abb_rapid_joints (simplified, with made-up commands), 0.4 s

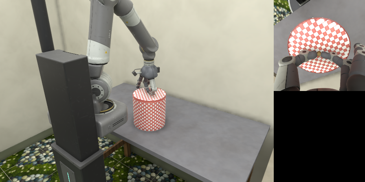R joints 50 4 48 135 -18 50 -71, 414 -20 204, 0 0 -100, 50 87 0, 10, tips 0 -19 157, 30 113 166, 0 15 159, -30 113 166. Torso joints 774. Base. Camera -487 -698 718, 69 60 -41, 64 -77 -3
MoveAbsJ [50.3,4.4,48.4,134.6,-18.2,49.5,-71.4], v10, fine, tool0;
g_MoveTo 10.2;
Set_thumb [0.0,-19.0,157.5];
Set_index [30.3,113.4,166.1];
Set_middle [0.0,14.5,159.3];
Set_ring [-30.3,113.5,166.4];
Set_torso [774.0];
Set_base [0.0,0.0,0.0];

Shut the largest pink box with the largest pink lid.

MoveAbsJ [50.3,4.4,48.4,134.7,-18.1,49.4,-71.5], v10, fine, tool0;
g_MoveTo 11.0;
Set_thumb [0.0,-19.9,157.4];
Set_index [30.3,113.3,165.3];
Set_middle [0.0,15.6,159.3];
Set_ring [-30.3,112.7,166.3];
Set_base [0.0,-0.1,0.0];
